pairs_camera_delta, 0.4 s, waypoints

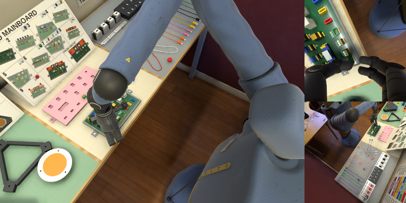R -168 119 907, -4 51 86, 48 77 -43, 14, tips 0 -18 154, 15 18 160, -15 18 160. Base. Camera 1618, 3 -52 -85

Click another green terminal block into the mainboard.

position x=+0 y=+6 z=+11 rotation rx=-0.3 ry=+0.2 rz=-0.3 grip=+4 thumb thumb_x=+0 thumb_y=-4 thumb_z=+7 index index_x=+0 index_y=+0 index_z=+0 middle middle_x=+0 middle_y=+0 middle_z=+0 | base forward=+0 left=+0 turn_left=+0.0
